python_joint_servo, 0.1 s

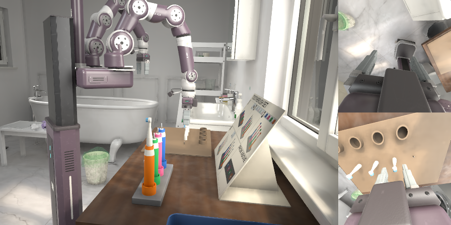R joints 15 27 56 85 0 13 28, 373 -271 101, -1 0 -100, -68 -74 1, 43. L joints 14 23 6 110 0 41 -15, 424 282 318, 0 0 -100, 0 -100 0, 94. Torso joints 831. Base. Camera -372 -1203 370, 56 81 -19, 83 -56 3
right.servo_j([0.259, 0.464, 0.980, 1.483, 0.001, 0.227, 0.484])
right.gripper.move(0.043)
left.servo_j([0.253, 0.402, 0.104, 1.914, 0.000, 0.722, -0.253])
left.gripper.move(0.094)
torso.move(0.831)
base.move(0.000, 0.000, 0.000)

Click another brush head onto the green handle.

right.servo_j([0.260, 0.462, 0.981, 1.484, 0.011, 0.224, 0.472])
